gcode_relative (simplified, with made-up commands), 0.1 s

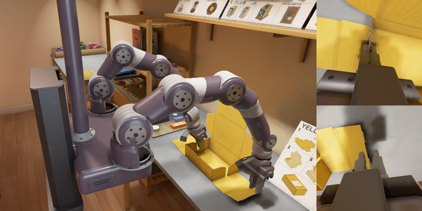R 537 -263 71, 4 0 -100, 3 -100 1, 20. L 532 109 48, 40 8 -91, 8 -100 -5, 5. Base. Camera -145 -802 756, 39 83 -40, 91 -42 2

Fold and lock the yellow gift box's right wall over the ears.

T1 G91 G1 X0.0 Y-2.8 Z-0.9 A0.3 B0.1 C0.0 S11.0
T2 G91 G1 X0.2 Y-0.4 Z0.1 A0.0 B0.0 C0.0 S0.0
